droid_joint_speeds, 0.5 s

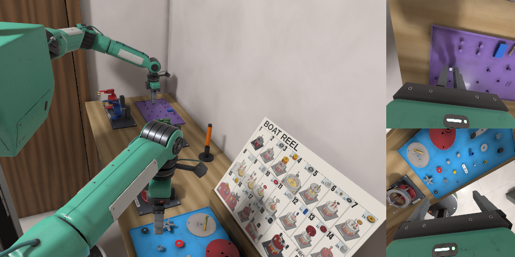R joints 69 54 -69 115 -100 98 -121, 518 -255 998, 0 0 -100, 0 -100 0, 110. L joints 32 83 -56 72 92 -66 8, 441 742 831, 0 0 -100, 36 -93 0, 14. Torso joints 681. Base. Camera 530 -764 1536, 9 86 -50, 100 -6 8

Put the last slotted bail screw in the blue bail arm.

[0.00, 0.00, 0.00, 0.00, 0.00, 0.00, 0.00, 0.00, -0.02, -0.01, -0.01, 0.00, -0.01, 0.03, 0.01, 1.00, 0.000, 0.000, 0.000, 0.000]
